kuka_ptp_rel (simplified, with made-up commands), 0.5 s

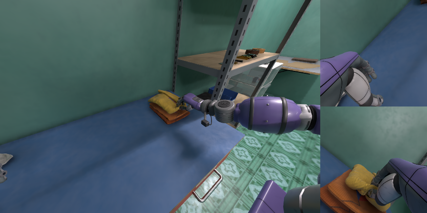R joints 137 101 -125 119 -22 -16 100, 520 -408 855, 62 0 -79, 78 11 61, 0, tips 18 46 121, 21 60 126, 5 55 124, -12 51 122. L joints 101 74 -58 127 70 -69 33, 488 234 894, 1 0 -100, -94 34 -1, 40, tips 15 -20 124, 21 -74 126, 4 -74 126, -13 -74 122. Torso joints 300. Base. Head -34 35. Camera 192 -50 1198, 67 -46 -58, -56 -83 0

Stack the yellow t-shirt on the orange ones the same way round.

R: PTP_REL {A1 3.74, A2 3.63, A3 -6.55, A4 1.11, A5 -14.11, A6 0.00, A7 10.04}
L: PTP_REL {A1 -0.22, A2 -0.02, A3 -0.15, A4 -0.05, A5 -0.22, A6 0.21, A7 0.02}
L: GRIP(39.8)
SET_torso({t1 1.6})
